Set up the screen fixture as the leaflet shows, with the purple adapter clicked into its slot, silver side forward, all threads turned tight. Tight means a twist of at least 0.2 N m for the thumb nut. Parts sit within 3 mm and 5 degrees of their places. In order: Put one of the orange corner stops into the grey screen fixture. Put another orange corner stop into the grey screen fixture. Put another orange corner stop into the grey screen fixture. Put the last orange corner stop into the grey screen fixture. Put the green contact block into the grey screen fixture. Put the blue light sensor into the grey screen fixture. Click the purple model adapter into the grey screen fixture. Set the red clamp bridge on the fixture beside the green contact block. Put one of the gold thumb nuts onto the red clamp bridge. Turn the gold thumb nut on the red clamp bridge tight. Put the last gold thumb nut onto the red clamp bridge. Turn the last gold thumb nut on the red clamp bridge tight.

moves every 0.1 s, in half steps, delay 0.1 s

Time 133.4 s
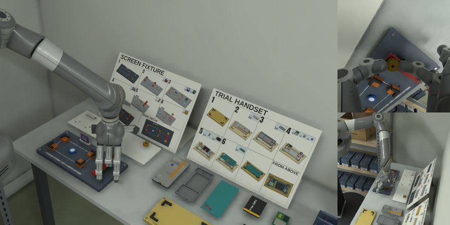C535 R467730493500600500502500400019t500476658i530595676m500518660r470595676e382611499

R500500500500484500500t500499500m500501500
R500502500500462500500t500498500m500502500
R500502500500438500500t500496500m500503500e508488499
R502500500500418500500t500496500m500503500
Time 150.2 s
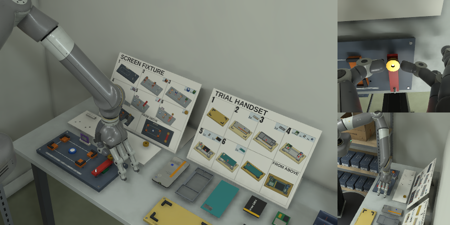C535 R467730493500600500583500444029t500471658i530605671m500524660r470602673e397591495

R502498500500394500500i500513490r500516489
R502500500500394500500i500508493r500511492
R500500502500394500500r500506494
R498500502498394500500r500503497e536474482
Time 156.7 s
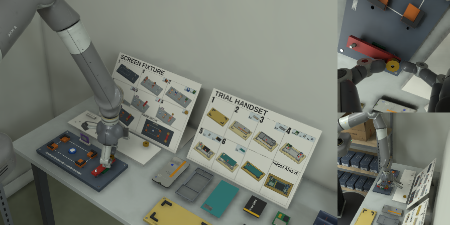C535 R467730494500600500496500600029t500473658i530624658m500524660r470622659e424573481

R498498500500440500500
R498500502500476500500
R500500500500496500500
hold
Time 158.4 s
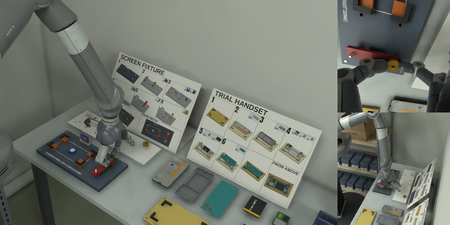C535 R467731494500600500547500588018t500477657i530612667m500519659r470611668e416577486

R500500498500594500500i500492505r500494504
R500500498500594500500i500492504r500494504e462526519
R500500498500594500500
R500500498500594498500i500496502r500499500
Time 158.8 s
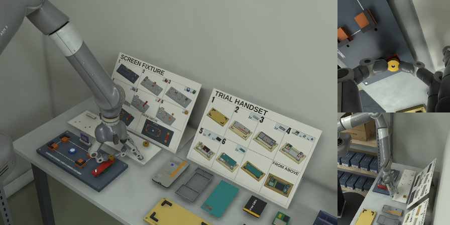C535 R467731494500600500597500526018t500477657i530600674m500519659r470603673e405584492

R500500498500594498500i500495502r500501499e465530516
R500500498500594500500r500500499
R500500498500594500500r500497501
R500500498500594500500r500496502
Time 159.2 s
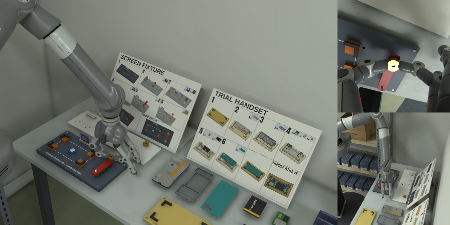C535 R467731494500600500589500455018t500477657i530595676m500519659r470602673e398591495

R500500498500594500500r500494503e470530511
R498500498500594498500
R498500498500590498500
R498500498500584500500
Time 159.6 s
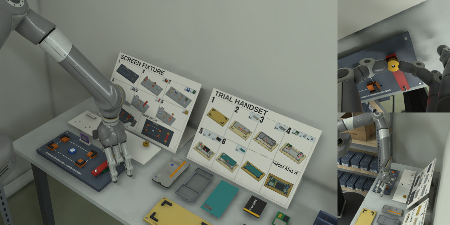C535 R467731493500600500537500407018t500477657i530594676m500519659r470596676e392597497

R498500500500560500500
R500500500500526500500
hold
hold
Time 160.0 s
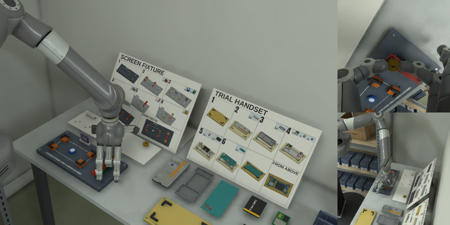C535 R467731493500600500502500400018t500477657i530594676m500519659r470596676e390599498

R500500498500494500500t500508496m500487494r500499500
R500500498500484500500t500502499m500496499
R500500498500460500500t500499500m500501500r500501500e504492499
R500500500500436500500t500498500m500502500r500501500
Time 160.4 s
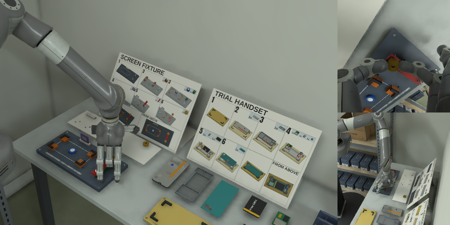C535 R467731493500600500512500401020t500476657i530594676m500519660r470595676e391598497

R500500500500416500500t500497500m500503500
R500500500500404500500t500497500
R502500500500400500500m500502500e528472491
R502500500500398500500i500502499r500502499
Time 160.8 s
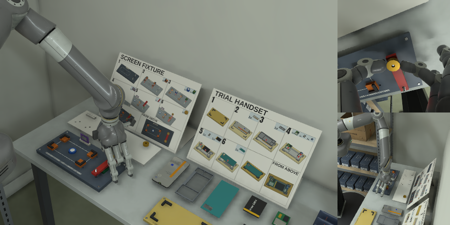C535 R467731493500600500570500429026t500473657i530594676m500522660r470596676e397592496

R500500502500396500500i500515492m500502500r500515492
R500500502500396500500i500517491r500517490e531470485
R500498500500394500500i500516490r500516490
R500498500500394500500i500515490r500512491
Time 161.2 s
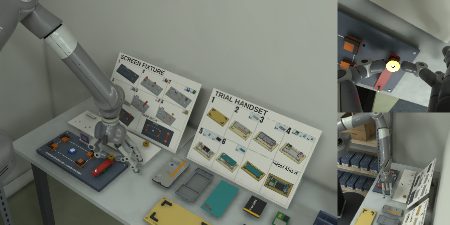C535 R467731494500600500600500491029t500473657i530606670m500524660r470608670e402587493

R500498500498394500500i500512491r500511491
R500500500498394500500i500509493r500508493e536476482
R500500502500394502500
R498500502500394502500i500505496
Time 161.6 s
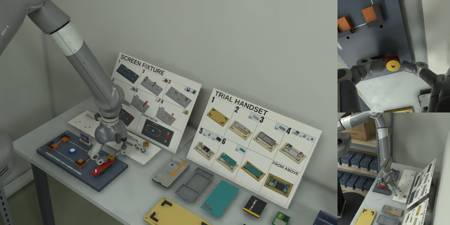C535 R467731494501600500567500574029t500472657i530621660m500525660r470623659e414579488

R500500500500394500500i500502498r500501499
R500500500500396500500i500501499r500501499e541480475
R498500500500402500500
R498498502500416500500
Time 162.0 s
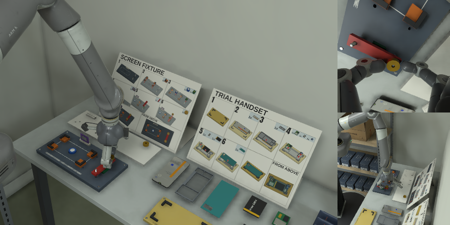C535 R467731494500600500492500600029t500472657i530624657m500525660r470624657e423574482

R500498500500446500500
hold
hold
R498500500500504500500t500503500m500498500
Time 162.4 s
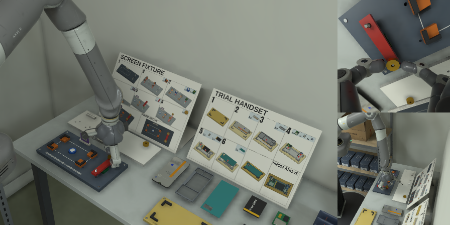C535 R467731494500600500460500592029t500472657i530625657m500525660r470625657e426572479

R500500498500506500500t500505500m500495500
R500500498500510500500
R500500500500516500500t500499500m500495500
R500500502500532500500t500500499m500497499
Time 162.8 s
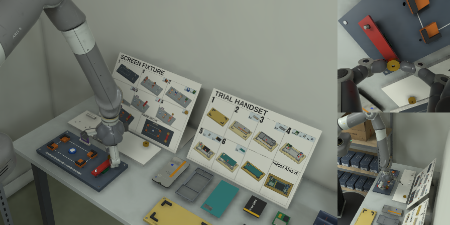C535 R467731494500600500464500593023t500475658i530625657m500521660r470625657e426572480

R500500500500552500500t500505497i500496503m500491495r500495505e470512521
R500500500500572500500t500510496i500493506m500485492r500493506
R500500500500588500500t500511495i500493506m500484491r500493506
R502500498500594500500t500512495i500492506m500483491r500490508
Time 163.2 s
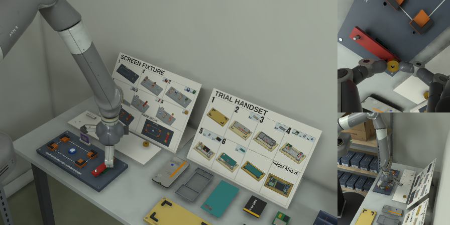C535 R467731494500600500511500599019t500476657i530620661m500518659r470619662e419576485

R502500498500594500500i500492506r500494505
R500500500500594500500i500492506m500482491r500495503e457526525
R500500500500594500500i500492505r500497502
R500500498500592500500i500492505r500496502
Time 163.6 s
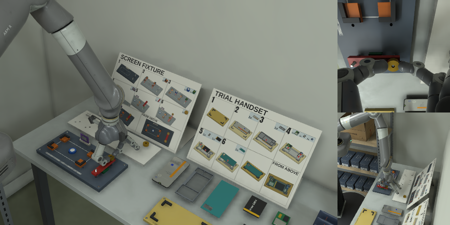C535 R467731494500600500574500567018t500477657i530611668m500518659r470609669e409581490

R500500498500594500500i500493504r500495503
R500500498500594500500i500493504r500495503e462528517
R500500498500594498500i500494503r500495503
R500500498500594498500
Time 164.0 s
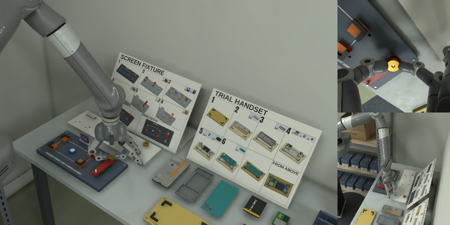C535 R467731494500600500600500501018t500478657i530601674m500518659r470604672e402587494

R500500498500594500500i500497501
R498500498500594500500i500496501e472528511
R498500498500594500500
R498500498500594500500
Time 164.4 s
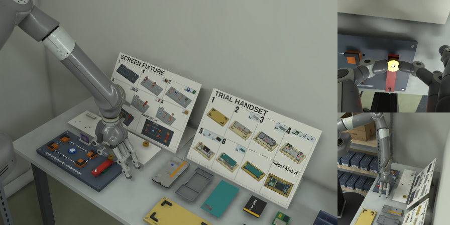C535 R467731494500600500575500434018t500478657i530596675m500518659r470601674e396593496

R498500498500594498500e470530509
R498500498500588498500
R498500500500578500500
R498500500500546500500
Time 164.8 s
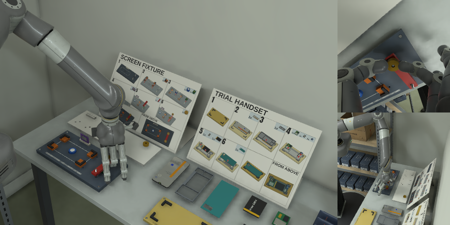C535 R467731493500600500516500401018t500478657i530595676m500518659r470601674e391599498

R498500500500514500500
hold
hold
R498500498500494500500t500505498m500490496
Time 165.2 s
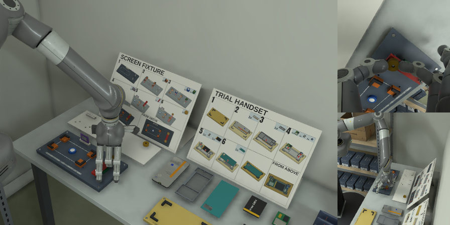C535 R467731493500600500502500400018t500478657i530595676m500518659r470601674e390599498

R498500498500484500500t500499500m500499500
R498500500500460500500t500499500m500501500e504494499
R500500500500436500500t500498500m500503500
R500500500500416500500t500497500m500503500
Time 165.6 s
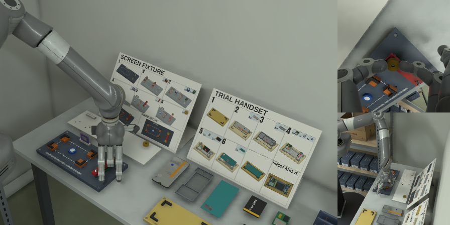C535 R467731493500600500524500403022t500476657i530595676m500520660r470601674e392597497

R502500500500404500500t500497500i500502499m500504500r500502499
R502500500500398500500t500497500e526472491
R502500500500398500500t500499500i500505498r500504498
R500498502500398500500i500514493r500512492
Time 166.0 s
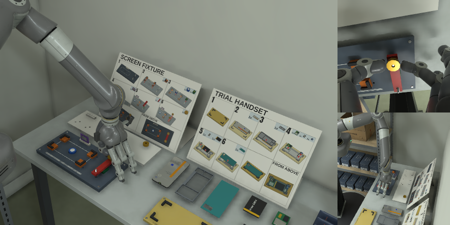C535 R467731493500600500583500444029t500473657i530597675m500524660r470603673e398591495

R502498500500394500500i500517490r500511492e533468486
R502500500500394500500t500500501i500516490r500510493
R500500502500394500500i500514490r500511491
R498498502500394500500i500510492r500509492e536470482
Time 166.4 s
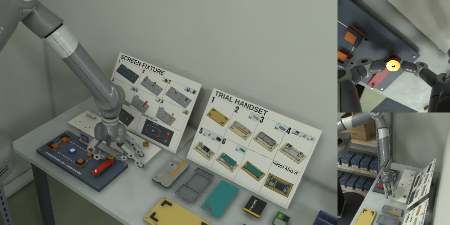C535 R467731494500600500598500521029t500472657i530616664m500524660r470617664e406584492

R500498500500394500500i500507495r500505496
R500500500500394500500
R500500500498394500500
R498500500498402500500r500505496e537480478
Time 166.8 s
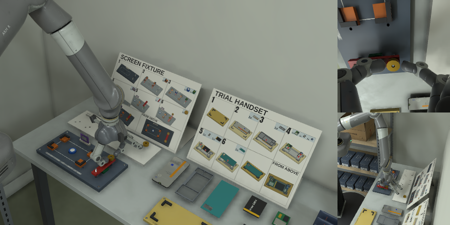C535 R467731494500600500551499586029t500472658i530624657m500524660r470621660e415577487

R498500500500416500500i500501499
R500500500500446500500
Rr500501499
hold
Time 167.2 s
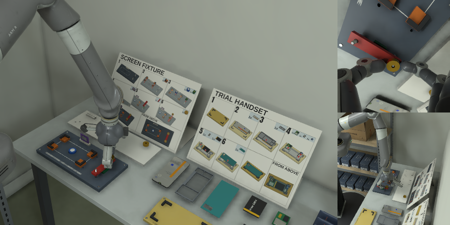C535 R467731494501600500500500600029t500472658i530623658m500524660r470625657e421575483

hold
Rt500505500m500495500
R500500498500504502500
R500500500500510502500t500505500m500495500
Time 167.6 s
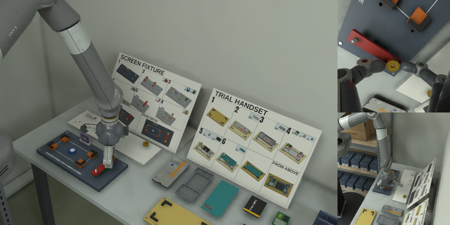C535 R467731494500600500501500600025t500474658i530623658m500522660r470625657e421575483

R500500500500516500500t500499500m500499500
R500500500500532498500t500503498i500499500m500493497r500497502e479508512
R500500500500552500500t500507496i500496503m500486493r500493506
R500500500500572500500t500511494i500493506m500481489r500493506
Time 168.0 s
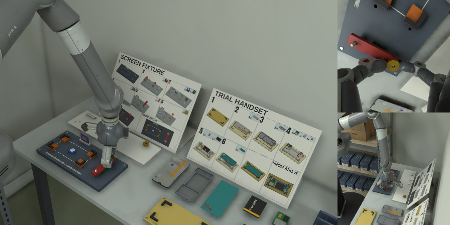C535 R467731494500600500521500598021t500476658i530621660m500520660r470623659e417577486

R500500500500586500500i500494505m500483490r500492506
R500498498500592500500t500512495i500495504m500482491r500492506e457526523
R500498498500594500500i500495504r500492506
R500498498500592500500r500492505
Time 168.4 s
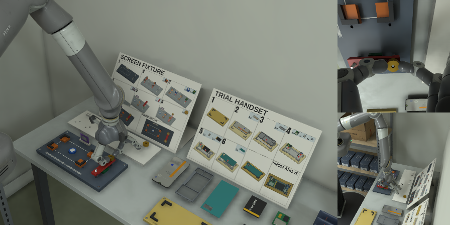C535 R467731494500600500577500564019t500477657i530612667m500519659r470613666e408582490

R500498498500592500500i500497502r500492505
R500498498500592500500m500481490r500492505
R500498498500592500500r500492505e465530516
R500500498500594498500
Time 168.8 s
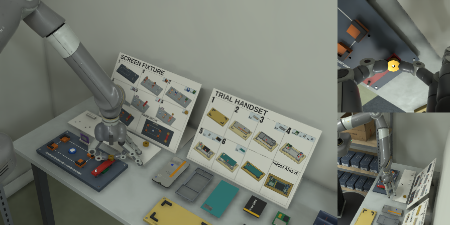C535 R467731494500600500600500499018t500477658i530607671m500519660r470603672e401588494

R500498498500592498500
R498498498500592500500
R498500498500592500500
R498498498500592500500
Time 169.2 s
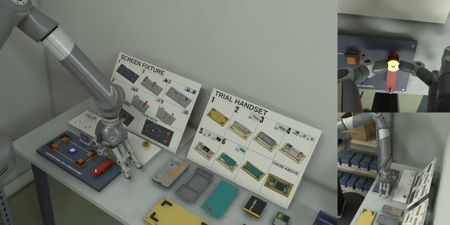C535 R467731494500600500580500440018t500477658i530606671m500519660r470599675e396593496

R498498498500592500500e472530509
R498500500500588500500
R498500500500578498500
R498498500502546498500
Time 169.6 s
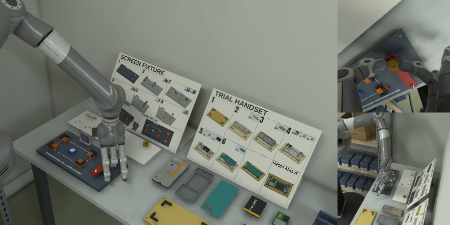C535 R467731493500600499515500401018t500477658i530606671m500519660r470599675e390600498

hold
R498498500500502500500
hold
hold
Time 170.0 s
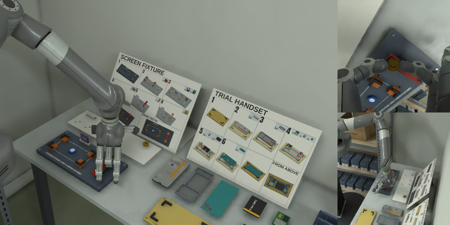C535 R467731493500600500501500400018t500477658i530606671m500519660r470599675e389600498

R498498500500492500500t500508496i500501499m500486493
R498498500500482500500t500503499m500495498
R500500500500460500500t500499500i500501500m500501500
R500500500500436500500t500498500m500502500
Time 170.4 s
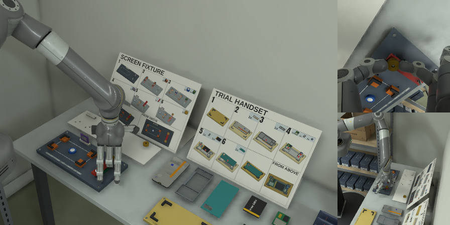C535 R467731493500600500512500401020t500477658i530603673m500519660r470599675e391599498

R500500500500420500500t500497500m500502500e515478495
R500498500500410500500t500496500m500503500
R500500500500406500500t500496500m500503499
R502498500500408500500
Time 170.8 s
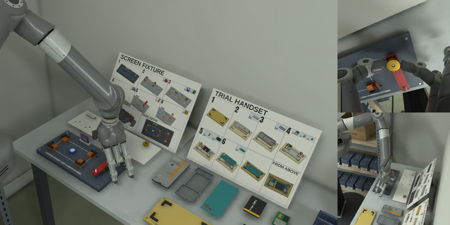C535 R467731493500600500561500421026t500474658i530606671m500522661r470599675e394595497

R502500500500408500500t500499500i500501499m500502500r500502499e526476491
R502500500500406500500t500501500i500510493m500501500r500513492
R500500502500406500500i500514490r500515491
R500498500500406500500i500514490r500514491
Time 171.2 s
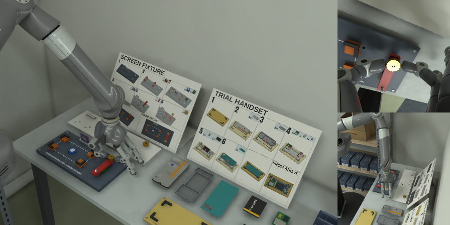C535 R467731494500600500599500490030t500472658i530612667m500525660r470606671e402587493

R500498500500408500500i500509493r500511492
R500500500498408500500i500505496r500510491e529478487
R500500500498406500500r500505495
R500500502500406500500i500502498r500505496
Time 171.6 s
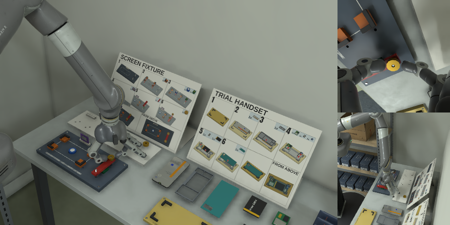C535 R467731494500600500581500558029t500473658i530623659m500525660r470619662e410581490

R500500500500408500500e534478480
R500498500500410500500i500503497r500505496
R498498500500412500500r500505496
R500498500500422500500
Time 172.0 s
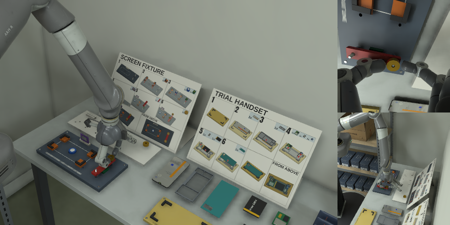C535 R467731494500600500524499597029t500473658i530622659m500525660r470622659e418576485

R500500498498454500500
R500500502500486500500r500502498
hold
hold
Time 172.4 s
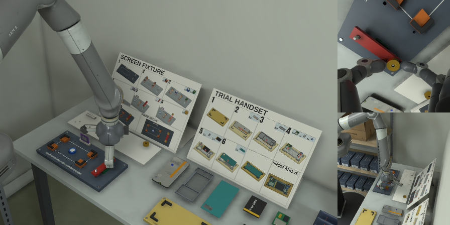C535 R467731494500600500494500600029t500473658i530622659m500525660r470623659e421574483

Rt500504500i500502498m500496500
R498500500500506500500t500505500m500495500
R498500500500510500500m500495500
R500500500500516500500t500499500i500503497m500495500
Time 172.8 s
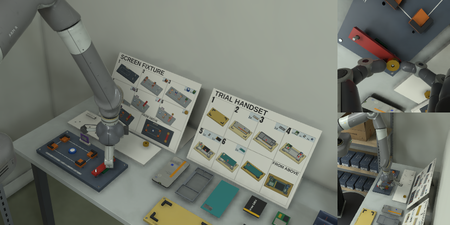C535 R467731494500600500497500600023t500475658i530621660m500521660r470622659e421575483

R500500500500532500500t500501499m500496498r500502498e479512514
R500500500500552500500t500508496i500500499m500487493r500499501
R500500500500572500500t500514492i500497503m500479487r500495504
R500500498500586500500t500515492i500494505m500477486r500492506
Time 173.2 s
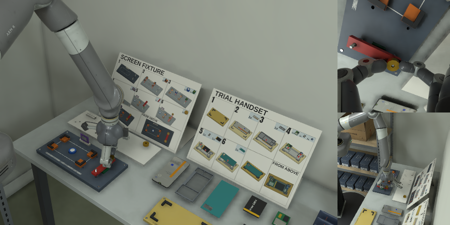C535 R467731494500600500521500598021t500475658i530620661m500519660r470622660e417576486

R500500498500592500500t500515493i500494505m500476487r500491507
R500500498500594500500t500515493i500493505r500492506e461528521
R500498498500594500500i500494504m500476487r500492505
R500500498500594500500i500496503m500476486
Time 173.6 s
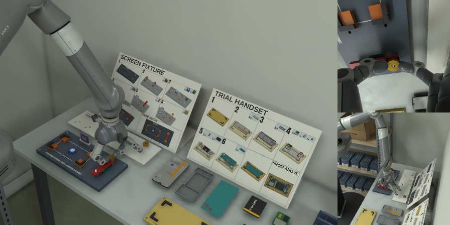C535 R467731494500600500584500554018t500478657i530611668m500519659r470611668e407583491

R500500498500592500500i500495503r500495503e466528516
R500500498500592500500i500496502r500493504
R500500498500594498500
R501500496500594498500i500497502
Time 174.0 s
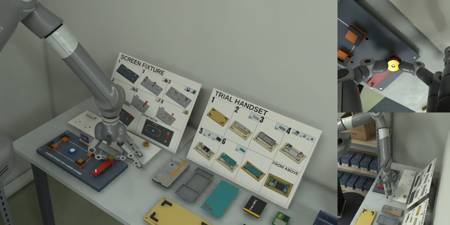C535 R467731494500600500600500495018t500478657i530606672m500519660r470604672e401588494

R501500496500588500500i500495503r500497501e472528511
R499500496500578500500
R502500500502548498500i500498501r500497501
Ri500499500r500496502
